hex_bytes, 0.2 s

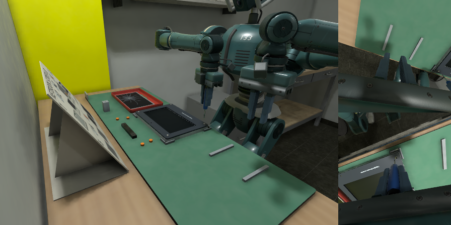R 145 267 697, 0 100 1, 43 1 -90, 17. L 231 211 452, 0 100 0, -65 0 76, 22. Base. Camera 392, 1 41 91, 100 -2 0

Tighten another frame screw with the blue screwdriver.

80983B8007F97FE7E1FF3800800800800800800CD7800800800
